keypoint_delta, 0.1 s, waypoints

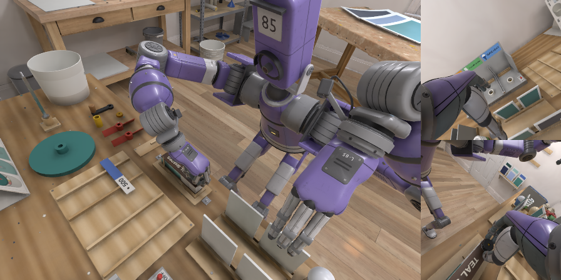R -7 566 401, -1 100 1, 89 1 -46, 25, tips 14 25 124, 24 65 126, 6 64 125, -10 43 55. L 163 333 179, 0 100 0, 69 0 72, 96, tips 15 12 123, 21 -106 124, 4 -106 125, -13 -107 122. Base. Camera 632, 5 71 71, 100 -7 0

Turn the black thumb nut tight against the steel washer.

R500499500490501457512500540t501498500i500507499m500507500r500497508 L500500500 B501500500
